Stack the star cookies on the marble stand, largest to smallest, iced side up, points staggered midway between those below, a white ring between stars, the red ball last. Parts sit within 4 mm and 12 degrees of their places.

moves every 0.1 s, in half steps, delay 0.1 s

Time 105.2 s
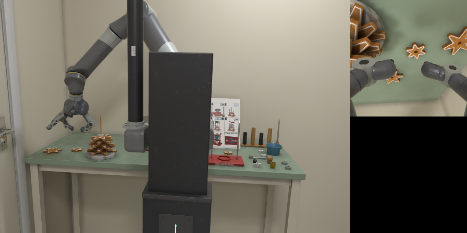C511 R383589600487595530401487498031t500472658i530624657m500526661r470624657e466459570

R452520516494466501500
R455522517494464501500
R457526519494464500500
R457528519494466500500
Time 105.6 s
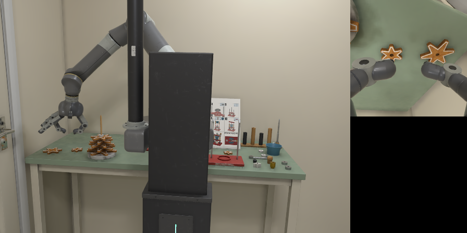C511 R372593603481596521405487472031t500472658i530624657m500526661r470624657e463467579

R460530520494466500500
R462532520494464500500
R464534521494464500500
R466536519496466499500
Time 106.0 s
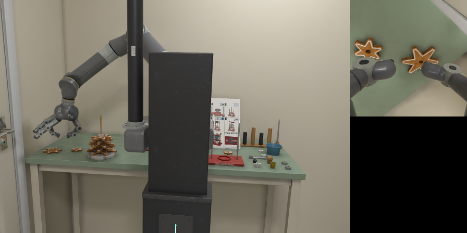C511 R362600607478597511416487448031t500472658i530624657m500526661r470624657e461480590

R467540518495466497500
R469542516495466497500
R472544513496466499500
R476544512498468499500
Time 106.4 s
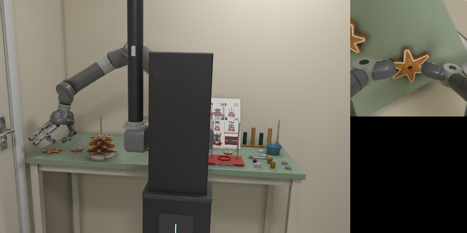C511 R355609611479598500433486428031t500472658i530624657m500526661r470624657e456496596

R485540508500480498500
R490530502500494500500
R496516501
hold
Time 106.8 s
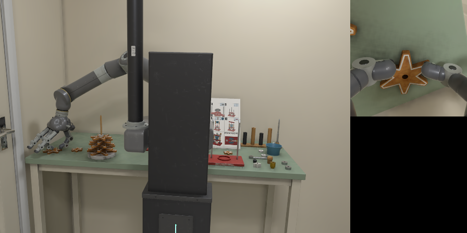C511 R351618613481598496445485418031t500472658i530624657m500526661r470624657e452507597

hold
hold
R502506500t500505500m500494500
R502514500
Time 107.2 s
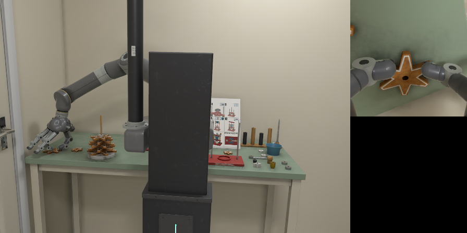C511 R351618613480598496444485418031t500472658i530624657m500526661r470624657e452507597

R501516498m500494500
R500512500t500503500m500494500
R500506500t500503500m500494500
Rt500503500m500494500
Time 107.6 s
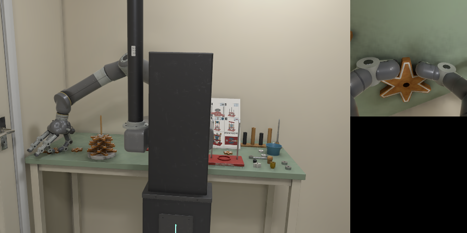C511 R351621613480598496444485418018t500477658i530624657m500518661r470624657e451509598

Rt500504500m500494500
Rt500504500m500494500
Rt500504500m500494500
Rt500501498m500496497r500500501
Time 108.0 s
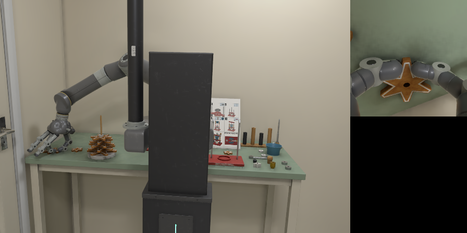C511 R351621613480598496444485418009t500480659i530624657m500513661r470624657e451509598

Rt500503497i500496504m500494495r500497503
R500500500t500505497i500494505m500491495r500494505
R502486500t500506498i500493506r500493506
R508468498i500492506m500490495r500492506e516482506
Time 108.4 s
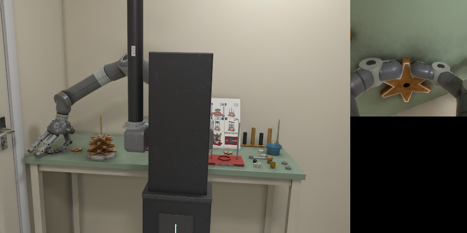C511 R351621613480598496444485418009t500480658i530620661m500512661r470621660e451509598

R522448499t500507497i500492506r500492506
R539434499500498500500i500492506r500492506
R552424495502496500500i500492505m500489494r500492505
R564420492503496497500i500492505r500492505
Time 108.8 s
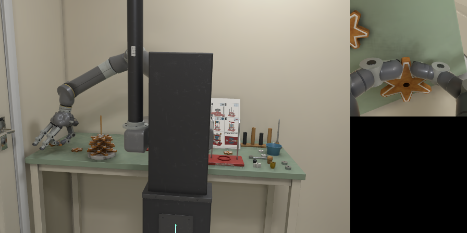C511 R357609612480598497445486418009t500480659i530611668m500512661r470611667e457500599

R569420489503496497500t500508496i500492505m500487493r500492505
R573424488501494498500t500509495i500492504m500486492r500492505
R576426489501494498500t500510495i500495503m500485492r500493504
R576424491501496498500t500510494i500497501m500484491r500496502
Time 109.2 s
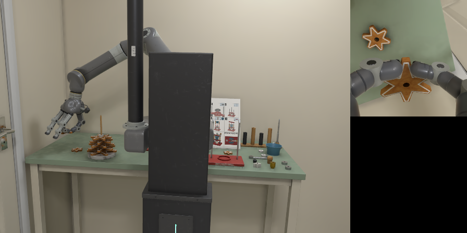C511 R373592610481598499448489415009t500480659i530600674m500512661r470601674e472482598

R574424490t500511494i500498501m500484490
R576424489500498498500m500483490r500499500
R577428487t500512493i500498500m500482489r500499500e575444471
R581432484i500498501r500498500
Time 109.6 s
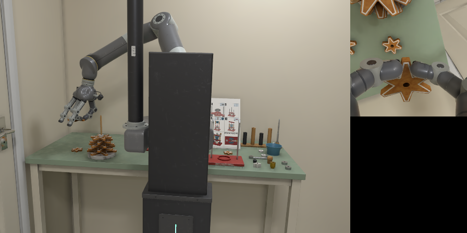C511 R389575608481598500450490414009t500480659i530598675m500512661r470598675e488466592

R587442485
R588458482i500498501m500481488r500498501
R582478484
R571494486
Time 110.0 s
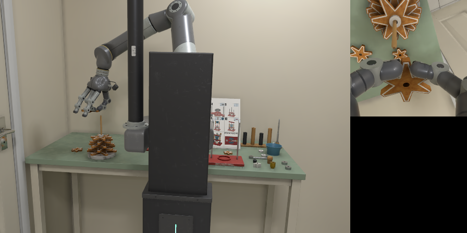C511 R408564604481598500450490414009t500480659i530596676m500512661r470596675e505454582

R551504491
R535508493
R518506498t500509495i500499500m500486492r500499501
R504502501500500498500t500507496m500490495r500498501
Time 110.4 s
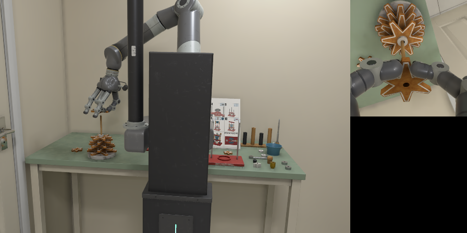C511 R419565602481598499450490414009t500480659i530595676m500512661r470595676e514450576

hold
Rr500499500
R502500500
R500508500498502499500
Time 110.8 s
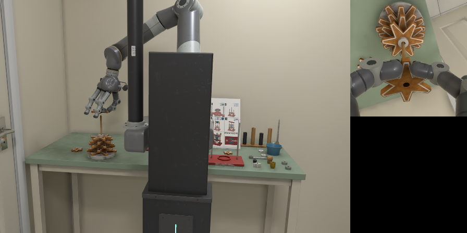C511 R419565602482598499450490414009t500480659i530594676m500512661r470593677e514450576

R498516499
R498518499
R500518498
R502518500
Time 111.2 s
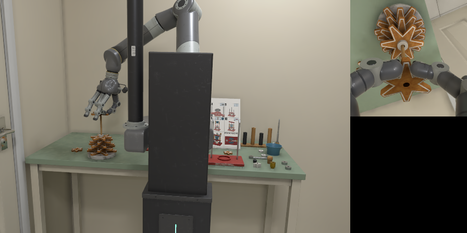C511 R419568602483598498449490415009t500480659i530594676m500512661r470593677e513451578

R500522500
R500534500
R502548500
R500558500i500501500m500489494r500501500
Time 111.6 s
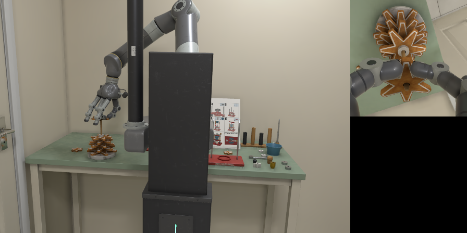C511 R419575602483598498449490415009t500480659i530594676m500512661r470593677e511453581

R500564500t500508496m500488493
R500560500t500509495m500486492
R501552498t500510494m500484490
R501538498t500511493m500483489
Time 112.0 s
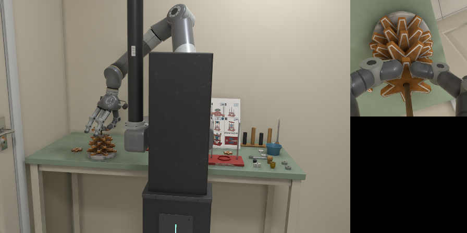C511 R418589602483599498449489415009t500480659i530595676m500512661r470595677e506458587

R500524500t500512493m500481488
R500512500t500511494m500483490
Rt500508495i500499501m500488493r500499500
Rt500507496m500490494
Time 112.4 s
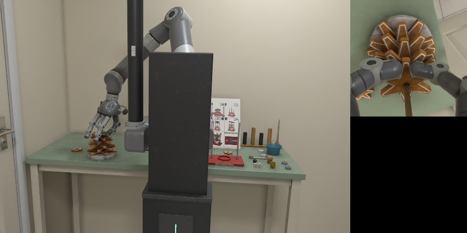C511 R419594602483598498449489415009t500480659i530595676m500512661r470595677e504460590

Ri500499500
Rt500505497m500493496
R500498500t500502499i500501500m500497499
R502496500t500499500m500501500
R513492495t500498500m500502500
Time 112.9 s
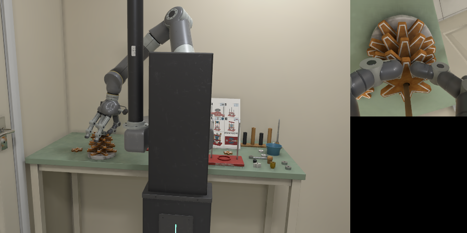C511 R419593602483598498449490415009t500480659i530594677m500512661r470593677e504460589

R526486489500502500500t500496500m500504500
R541482490500512500500t500491499i500511494m500511499r500512494
R553482491500522500500t500486500i500520488m500517499r500517491
R561486495500530502500t500491499i500520487r500517491
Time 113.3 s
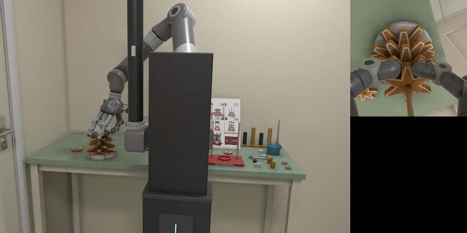C511 R424591600483598499445490417017t500476659i530597676m500517661r470596675e508456585

R560490502500534502500i500515490m500508500r500516489e532468453
R562494507500536500500t500499500i500511491r500514489e524474457
R560496510502536500500i500508494r500511491e516474455
R560498510502536500500m500500499e509476454
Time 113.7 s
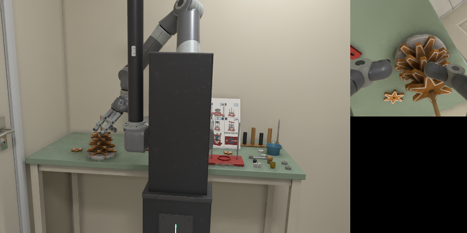C511 R437588601482598504426489433039t500467657i530621661m500530661r470618662e514449574

R561500512500536500500i500503497
R561502514500536500500i500505496
R559504514502538500500
R559504514502538500500
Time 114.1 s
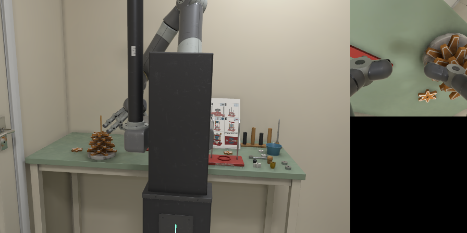C511 R451588603484598510411489457039t500467658i530621661m500530660r470624657e517444565

R559504514502536500500
R559506514501536498500
R559506514501536498500
R559506514502536500500
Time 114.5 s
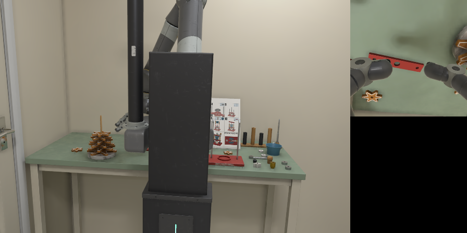C511 R464589607488598516402490484039t500467658i530623658m500530660r470624657e516441558

R559506514502536500500
R559506512501536498500
R559506512501536498500
R557506513501536498500
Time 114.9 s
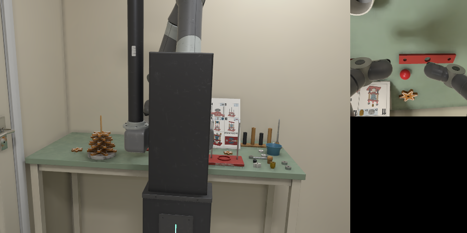C511 R478591610493598519401490512039t500467658i530623658m500530660r470624657e515440555

R559506512501538498500
R560508510501538498500
R558508510501536498500
R558508510501536498500
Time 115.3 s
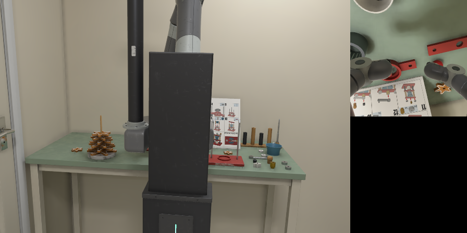C511 R491593612499598521409491540039t500467658i530623658m500530660r470624657e514440554

R560508508501536498500
R559510506501536498500
R559512506501536498500
R559512506501536498500
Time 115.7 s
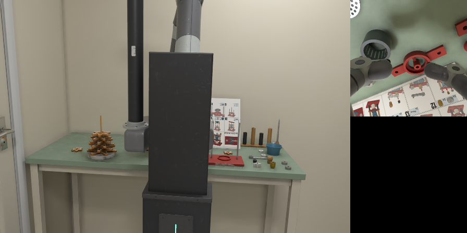C511 R504595614506598521424491564039t500467658i530623658m500530660r470624657e514440556

R559514504501538498500
R558516502501538496500
R556518502501536496500
R554522501501536498500
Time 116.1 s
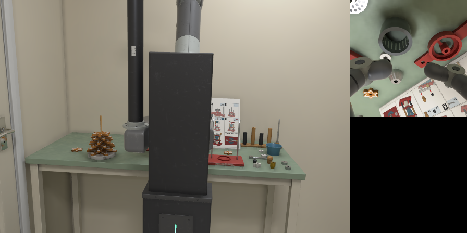C511 R517599615513597519445492583039t500467658i530623658m500530660r470624657e514442560

R553528499500536498500
R548534501500536498500
R544540501501536498500e491528554
R534546504501536496500e482534560
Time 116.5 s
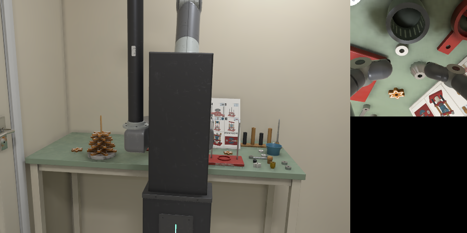C511 R529605615519597514471492595039t500467658i530623658m500530660r470624657e514446569

R526550506499534496500e474540562
R514544507500520498500e470536553
R505532505e468526537
R502516500e476514518
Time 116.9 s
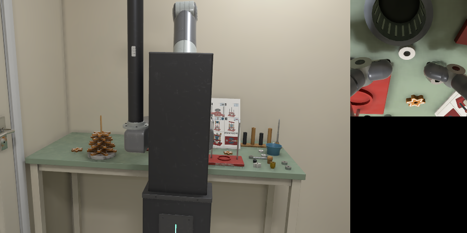C511 R535616616523597509493493599039t500467658i530623658m500530660r470624657e510454582

hold
hold
hold
R500506502t500505500i500501499m500496501
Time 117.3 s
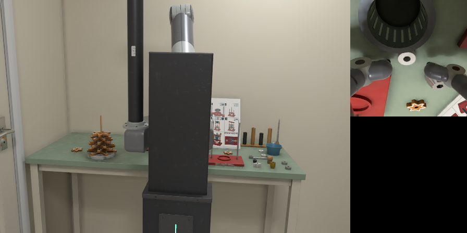C511 R535618616524597509493492599039t500467658i530623658m500530660r470624657e507456585

R500514502t500513500m500488501
R500516500m500488500
R500512500t500510499i500502498m500488499
R500506500t500507499m500494499
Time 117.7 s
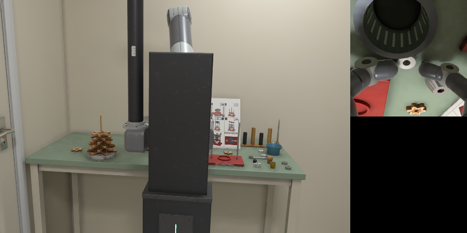C511 R536620616524597509493492599021t500476658i530623659m500521661r470624657e504458587

Rt500495499m500498499
Rt500496498i500500499m500495497r500497502
Rt500497499i500497503r500493506
Rt500500499i500496504m500497499r500493506
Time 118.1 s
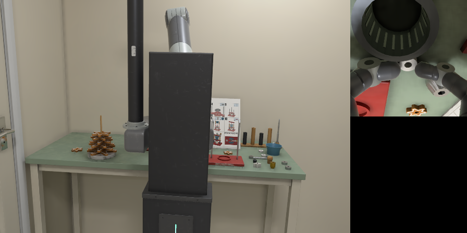C511 R536621616524597509493492599017t500476657i530621660m500517659r470623658e503459588

R500498500t500503500i500497503m500496500r500493505
R498488500t500504499i500496503r500492506
R496476501t500504499i500496503m500495499r500492505
R496468499t500505498i500494504m500494497r500492505
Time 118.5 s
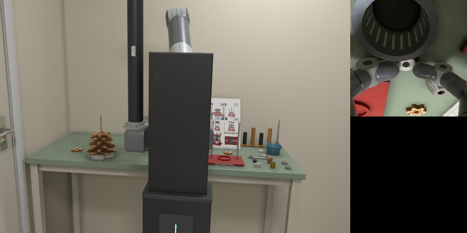C511 R535620616524597509493492599015t500476657i530615665m500515660r470614665e504458587

R490462500i500493505m500493497r500492505
R476450502i500493505r500492505
R461442501i500494504r500492504
R440440498i500497501r500491504
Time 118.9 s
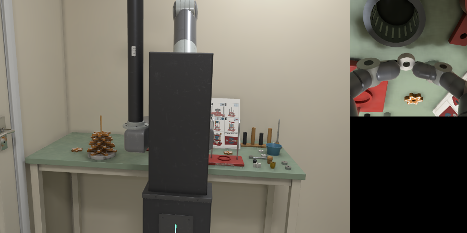C511 R532611617524597509493492599014t500477657i530609670m500515660r470604672e511451578

R419444497
R408450496t500505498i500498501r500496502
R406458495i500494503
R403464493
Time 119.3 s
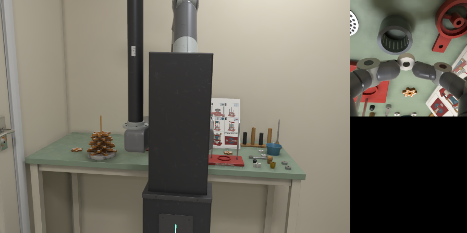C511 R516598616524597510493492599014t500477657i530605671m500515660r470596675e509444565

R402468494
R399468492i500496502m500493496
R399468492500498500500
R401468492500490502500
